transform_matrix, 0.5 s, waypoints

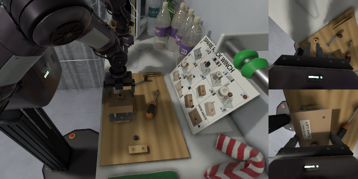R 387 9 109, 0 0 -100, 100 0 0, 104. L 415 271 155, 0 0 -100, 76 -65 0, 19. Base. Camera 411 -460 626, 6 69 -72, 100 -9 0
right matrix: 0.001 1.000 0.001 0.387 1.000 -0.001 -0.002 0.009 -0.002 0.001 -1.000 0.109; gripper: 0.104
left matrix: 0.646 0.763 0.000 0.415 0.763 -0.646 -0.002 0.271 -0.001 0.002 -1.000 0.155; gripper: 0.019
base: 0.000 0.000 0.000

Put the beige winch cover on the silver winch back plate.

right matrix: 0.008 1.000 0.002 0.387 1.000 -0.008 -0.002 0.009 -0.002 0.003 -1.000 0.096; gripper: 0.094
left matrix: 0.646 0.764 0.002 0.415 0.764 -0.646 0.001 0.271 0.002 0.001 -1.000 0.156
base: 0.000 0.001 0.000
